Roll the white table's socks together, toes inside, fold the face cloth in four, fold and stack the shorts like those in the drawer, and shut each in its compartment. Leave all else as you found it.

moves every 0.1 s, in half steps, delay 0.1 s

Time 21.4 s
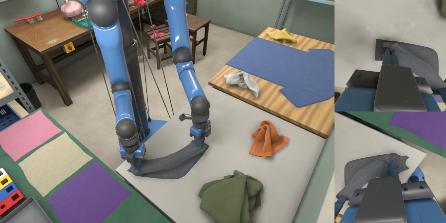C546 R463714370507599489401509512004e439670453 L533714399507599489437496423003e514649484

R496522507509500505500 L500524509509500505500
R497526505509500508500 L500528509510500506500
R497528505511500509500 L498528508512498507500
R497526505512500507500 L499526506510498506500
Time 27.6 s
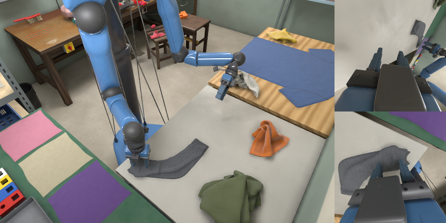C546 R465714373500600499401500513048e429670444 L564705468457571444457429444044e513668524

R516498521 L518500522 B500486500
R514500520 L516500521 B500488500
R514500520 L514500520 B500489500
R513498517 L512500516 B500490500
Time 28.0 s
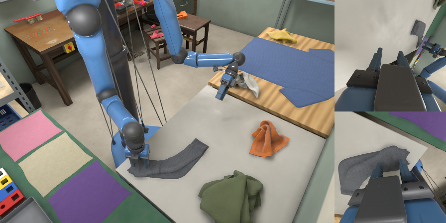C546 R465714373500600500401500513048e424670441 L564705468457571444457429444044e512667519

R511498513 L511500513 B500491500
R508500509 L507498511 B500493500
R503500506 L503498506 B500496500
L502500504 B500498500
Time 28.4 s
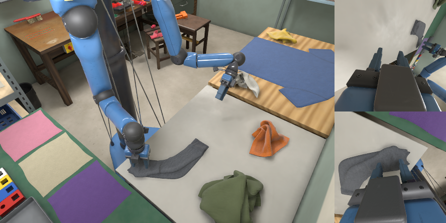C546 R465714373500600500401500513048e421670438 L564705468457571444457429444044e511667516

R502498504
hold
R500500500
hold
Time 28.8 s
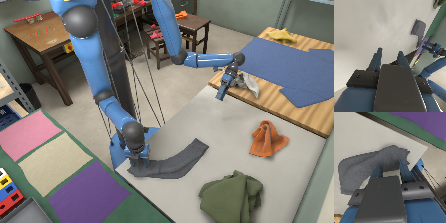C546 R465714373500600499401500513048e421670438 L564705468457571444457429444044e511667516

hold
hold
hold
hold
R503504506500500500532
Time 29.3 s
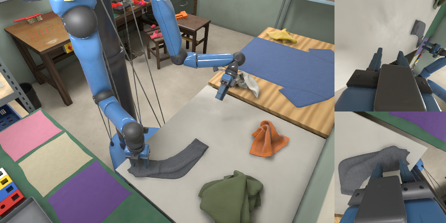C546 R465714373500600500401500513048e421670438 L564705468457571444457429444044e511667516

R504508514
R503510515
R504510514
R505510515
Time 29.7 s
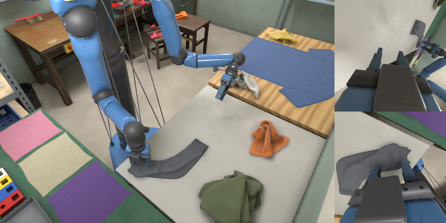C546 R466716375500600499401500513066e419669440 L564705468457571444457429444044e511667516

R505510515
R502510508
R501512503
R499516502
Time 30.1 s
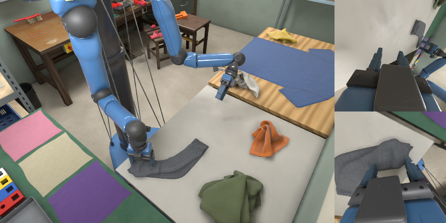C546 R467718378500600499401500513080e418669441 L564705468457571444457429444044e511667516

R499516502
R502514501
R502512501
R500508500
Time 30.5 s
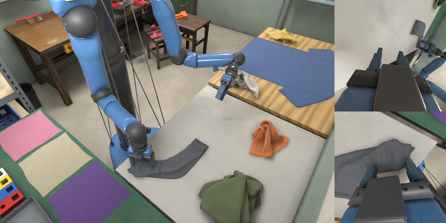C546 R467722378500600500401500513080e418669441 L564705468457571444457429444044e511667516

hold
hold
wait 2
R500502500
R500506500
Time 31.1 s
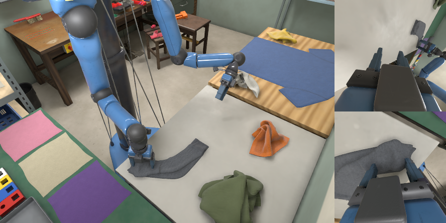C546 R467723378500600500401500513080e418669441 L564705468457571444457429444044e511667516

R500506500
R500504500
hold
hold
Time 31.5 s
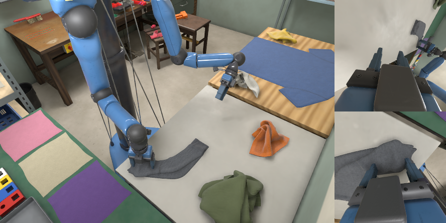C546 R467724378500600499401500513080e418669441 L564705468457571444457429444044e511667516

R500504500500500500490
R500504500500500500490
R499504502502500501490
hold
R500506500500500500490
R498506499500500500490
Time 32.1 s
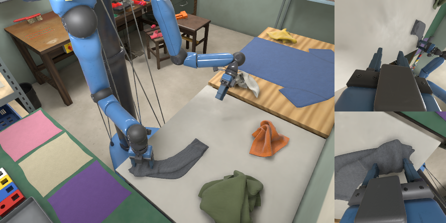C546 R467724378500600500401500513070e418669441 L564705468457571444457429444044e511667516

R497506501500498500490
R499506502502500501490
R500506500502500501490
hold
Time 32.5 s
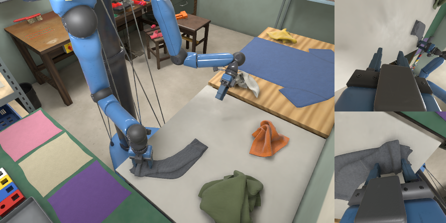C546 R467724378500600500401500513060e418669441 L564705468457571444457429444044e511667516

R497506501500500500490
R497506501500500500490
R497506501502500501490
R499508502502500501490
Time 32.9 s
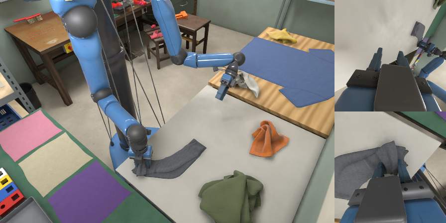C546 R467724378501600499401501512040e418669441 L564705468457571444457429444044e511667516

R499508502500500500490
R497506501
hold
R500506500502500501490
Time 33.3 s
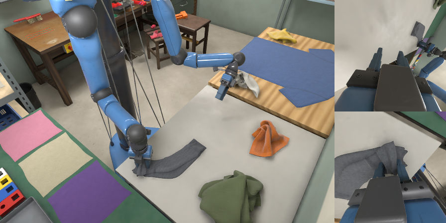C546 R467724378501600499401501512030e418669441 L564705468457571444457429444044e511667516

R500506500502500501490
R499506502502500501490
R497506501500500500490
R498506499500500500490
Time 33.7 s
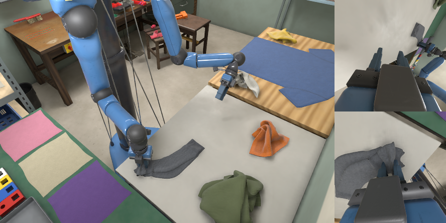C546 R467724378500600500401500512021e418669441 L564705468457571444457429444044e511667516

R499506502502500501493
R500506500502502501494
R500506500500502500494
hold
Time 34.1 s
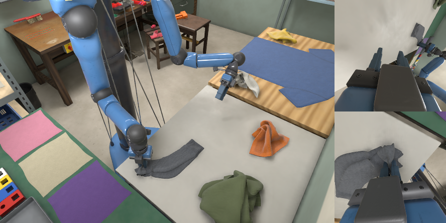C546 R467724378500600500401500512008e418669441 L564705468457571444457429444044e511667516

hold
hold
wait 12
R502492501501498498500
R503480502500498496500
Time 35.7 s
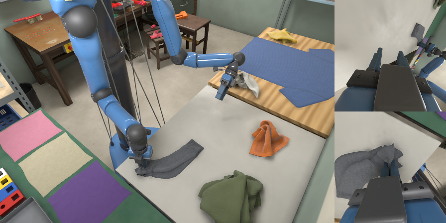C546 R467723378501600500401501513008e418669441 L564705468457571444457429444044e511667516

R503474502500500496500
R503470502499500493500
R514462503498494487500
R522458506501488482500
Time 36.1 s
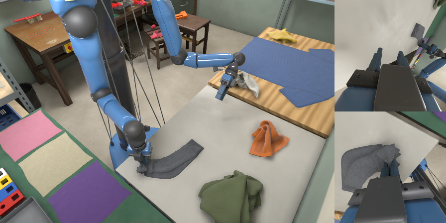C546 R468717379506600499401506511008e417669442 L564705468457571444457429444044e511667516

R524456507500486479500
R526456508498486478500
R525456509500486479500
R525456509501488478500
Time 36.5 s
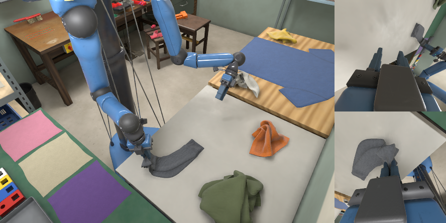C546 R474707380522598501402522501008e417669444 L564705468457571444457429444044e511667516

R526456508501488478500
R524456507500486479500
R524460507500486479500
R523464508503488479500
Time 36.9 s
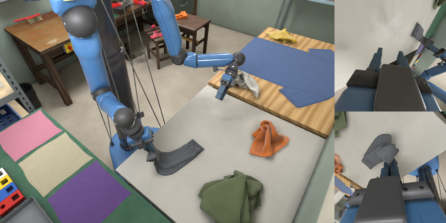C546 R479698382537593504407537492008e417669444 L564705468457571444457429444044e511667516

R521466507505488480500
R520468509506488481500
R520468509506488481500
R521466507504488481500
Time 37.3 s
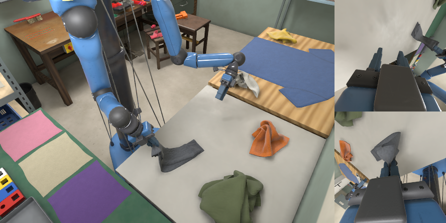C546 R484690384550586511415551485008e419669443 L564705468457571444457429444044e511667516

R519466506504488481500
R520466509505488480500
R520466509505488480500
R518466508505488480500
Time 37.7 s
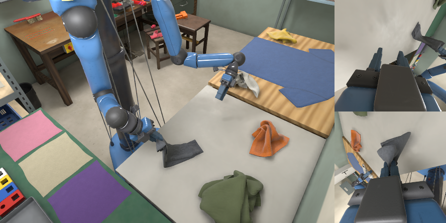C546 R489683386560577519425563480008e420669440 L564705468457571444457429444044e511667516

R518466508505488480500
R520466509505488480500
R522464510506488481500
R523462513509486480500
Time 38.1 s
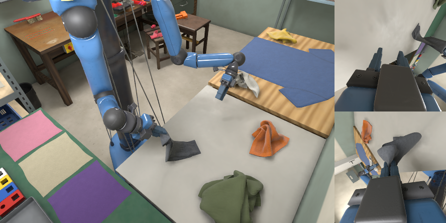C546 R493675388569567527438574476008e422670438 L564705468457571444457429444044e511667516

R523460516512486479500
R522460515512488479500
R522460515510486478500
R521462516510486478500
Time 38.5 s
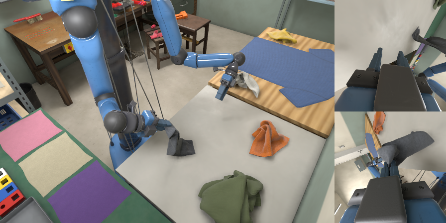C546 R498666391575553540452585477008e423670434 L564705468457571444457429444044e511667516

R521460516511486481500
R522460515511488481500
R517460514511488481500
R514460515510488483500
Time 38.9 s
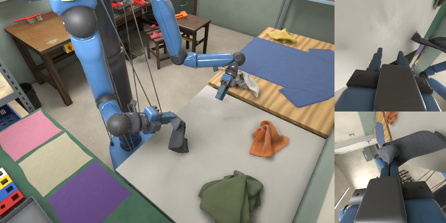C546 R503658394577538551468593480008e425670430 L564705468457571444457429444044e511667516

R513458514511488485500
R511458513511488485500
R511458513512488484500
R511462513511488485500
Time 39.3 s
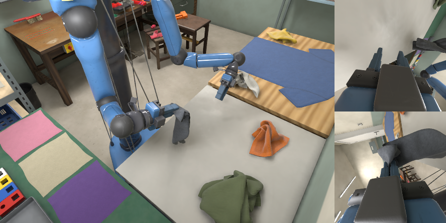C546 R505648397576524561480597485008e428669426 L564705468457571444457429444044e511667516

R507476508507492492500
hold
R500498500501500498500
hold
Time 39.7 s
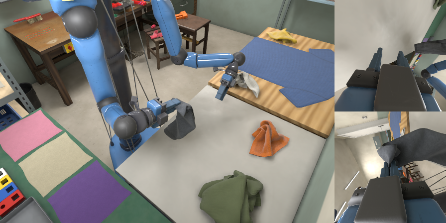C546 R507644399574518565486598489008e429669423 L564705468457571444457429444044e511667516

hold
hold
hold
hold
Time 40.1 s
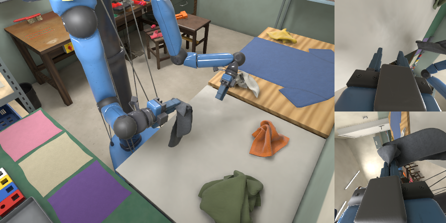C546 R507644399574518565486598489008e429669423 L564705468457571444457429444044e511667516

hold
hold
hold
hold
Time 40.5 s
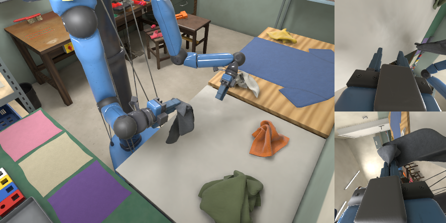C546 R507644399574518565486598489008e429669424 L564705468457571444457429444044e511667516

hold
hold
hold
hold
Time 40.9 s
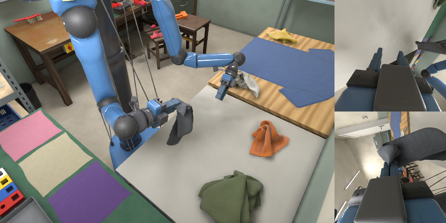C546 R507644399574518565486598489008e429669424 L564705468457571444457429444044e511667516

hold
hold
hold
hold
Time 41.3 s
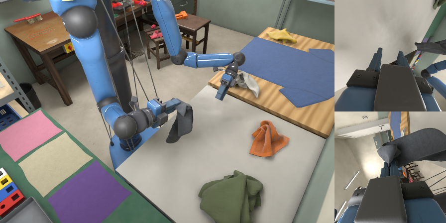C546 R507644399574518565486598489008e429669424 L564705468457571444457429444044e511667516

hold
R496514500501500498500 L500500500496498502526
R494528499499498497500 L502500501493494505500
R495534497499496497500 L501498503490492506500
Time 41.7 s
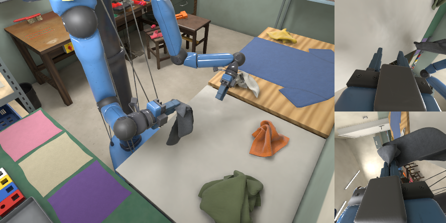C546 R506646399574517565487598489008e429669424 L564705468457569442459428444044e511667516

R496532500499496497500 L499500502489494507500
R506528513501496498500 L500500500491494508500
R519524527500496500500 L502500501492494507500
R522522533500496500500 L502502501490496506500
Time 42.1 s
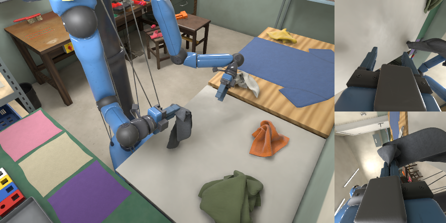C546 R507653400572516568488599489008e428669426 L564705468457562435466422448070e511667517

R521520535500496500500 L502502501490496506500
R524520534500496500500 L501500503490496506500
R523522532498496499500 L499500502490496506500
R522522531500496500500 L500500500493496505500
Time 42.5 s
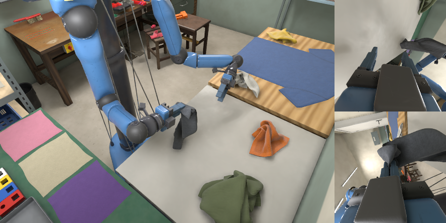C546 R512658408570517570488599488008e427669429 L565705468456555429471416454070e511667518

R520520530500496500500 L500500500493498505500
R521520528497496501500 L502500501494498503500
R521520528497496501500 L501502503494498503500
R521518528 L499502502494498503500
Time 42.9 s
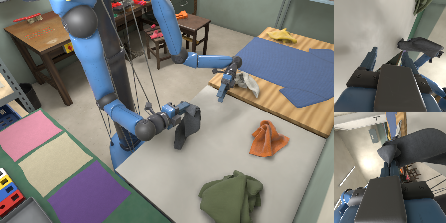C546 R517663415567518572488598486008e426670431 L565706468456549425475413458070e512667519

R520520530499496502500 L500500500494498503500
R520520530 L500500500495498504500
R521520528500496500500 L500500500495498504500
R519520527497496501500 L502500501494498503500
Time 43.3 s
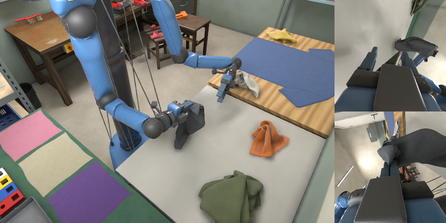C546 R522668421565519573487598485008e426670432 L565706469456544422478410461070e512666519

R519520527 L501500503494498503500
R521524528500496500500 L499500502494500503500
R519528527500496500500 L500500500
R519530527497496501500 L500502500496500502500
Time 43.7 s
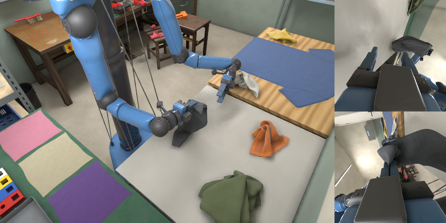C546 R527673428563520575487598484008e427670432 L565706469455539420481408466070e513666519

R519532527 L500502500496500502500
R519530527500496500500 L500500500496500502500
R519530527499496502500 L502500501496500502500
R520530525497496501500 L502502501496500502500
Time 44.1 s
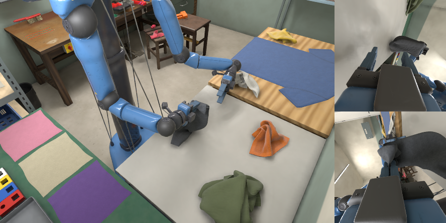C546 R531680434560521577487598483008e428670431 L565706469454536419482407468070e514666519

R519530527 L499502502496500502500
R519530527500498500500 L499500502496500502500
R517530526499496502500 L500500500497500501500
R517530526497496501500 L500500500496500500500
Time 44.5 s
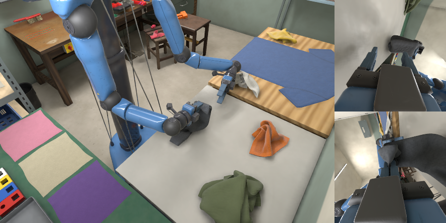C546 R536687440558523578487597482008e430669431 L565707469454533418484406471070e515666520

R520530525498496499500 L500500500495500501500
R518530524 L502502501
R517530523499498502500 L501502503499500502500
R515530522
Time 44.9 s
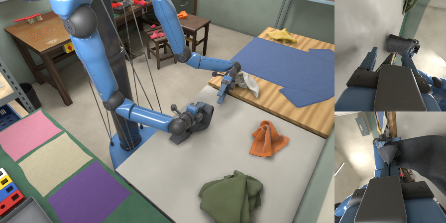C546 R540694445556523579487597481008e434669430 L565707469454531417485405473070e516665520

R514528520498498499500 L500500500499500502500
R514528520498496499500 L500502500497500501500
R515530522
R515530522499498502500
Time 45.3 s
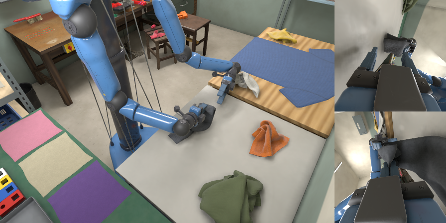C546 R543701450554524580487597479008e438668429 L565708469453529416486404475070e517665520

R516528521498496499500 L500502500499500502500
R516528521498496499500 L499502502
R514528520499498502500 L501502503497500501500
R509516512
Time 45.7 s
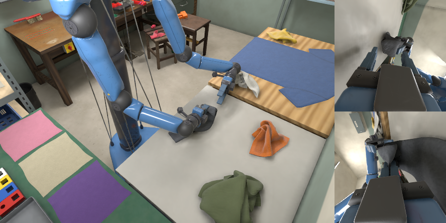C546 R547708456552525582487597479008e444667428 L566708470453528416486404476070e518665520

R502504504
hold
L498498499
hold
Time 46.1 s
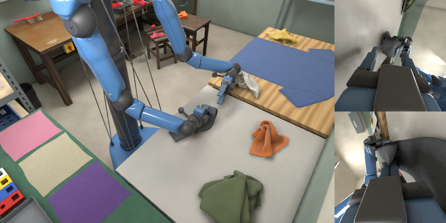C546 R548709456552526582486597478008e445667428 L566708470453527416486404476070e518665520

L499498497500500500488
R500498500502500497500 L492496486499502502500
R499496502505500496500 L483494474
R501494503506498497500 L479494468496504502500
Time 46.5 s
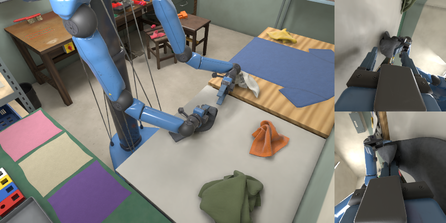C546 R547709456552524582488597480008e444667428 L564708467452527416487404477070e517665520

R502496501505498496500 L479494468496504502500
R500498500 L483494470496502502500
R499498502503500499500 L482498471494502503500
R499498502504500498500 L481500473494502503500
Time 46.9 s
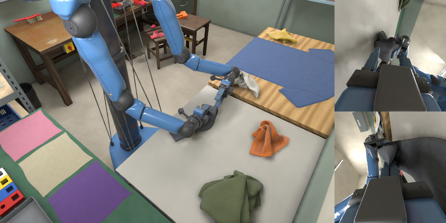C546 R548708456552520583490598482008e446667428 L560706460450523417488403480058e515666518

R501498503 L482500471494502503500
R502498501503500499500 L482500471
R500498500503500499500 L481500473496500502500
R500498500501500498500 L481502473496500502500
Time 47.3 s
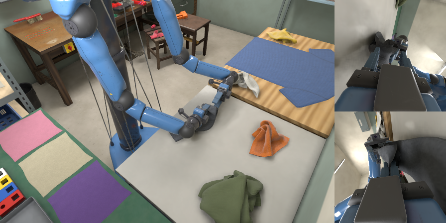C546 R548708457552518583490598485008e446667428 L556707454448519417490402484058e513666516

L482502471
L482504471
L483504474
L489504482
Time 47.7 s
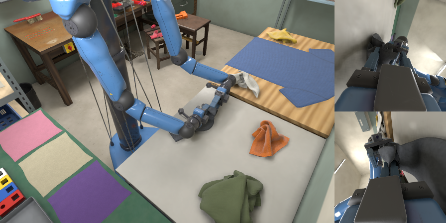C546 R548708457552518583491598485008e446666428 L552708448448518417491402485058e511667515

hold
hold
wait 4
L500498500500500500460
L500498500500500500460
